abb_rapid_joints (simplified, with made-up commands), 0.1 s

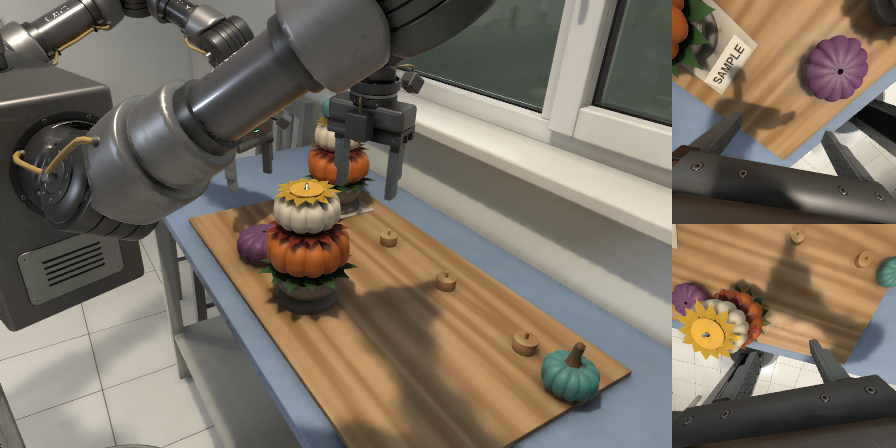R joints 150 50 -127 125 -78 37 -34, 398 -351 287, 0 4 -100, 20 -98 -4, 68. L joints 118 5 -119 99 -59 23 -74, 505 56 144, 0 -1 -100, -98 -22 0, 110. Torso joints 630. Base. Camera -135 -777 583, 65 59 -47, 68 -74 2
T_ROB_R: MoveAbsJ [149.6,49.7,-127.2,125.2,-77.6,36.6,-33.9], v10, fine, tool0;
T_ROB_R: g_MoveTo 68.4;
T_ROB_L: MoveAbsJ [117.9,4.7,-119.2,99.2,-59.1,23.4,-73.8], v10, fine, tool0;
T_ROB_L: g_MoveTo 109.8;
Set_torso [629.9];
Set_base [0.0,0.0,0.0];

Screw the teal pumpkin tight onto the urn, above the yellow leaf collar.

T_ROB_R: MoveAbsJ [149.3,52.7,-134.3,115.2,-82.1,32.5,-58.7], v400, fine, tool0;
T_ROB_R: g_MoveTo 74.3;
T_ROB_L: MoveAbsJ [117.8,4.6,-119.2,98.9,-59.1,23.5,-73.9], v20, fine, tool0;
Set_base [-0.1,0.0,0.0];
